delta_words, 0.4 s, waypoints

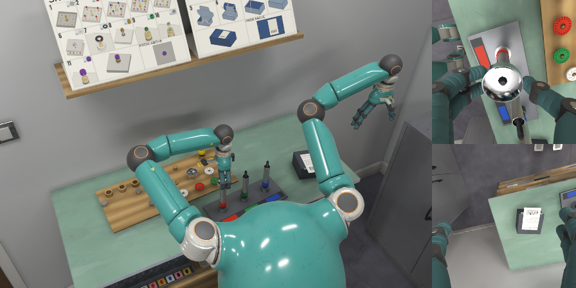R 568 970 1204, 0 100 0, -97 0 -26, 126, tips 0 -75 146, 12 74 147, -12 74 147. L 15 1189 1114, -1 100 0, -21 -1 98, 41, tips 0 29 145, 12 -29 146, -12 -30 146. Base. Camera 1376, -1 67 74, 100 1 0

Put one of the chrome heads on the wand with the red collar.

R right 0 L down 9 close 15t500489497i500508498m500508498
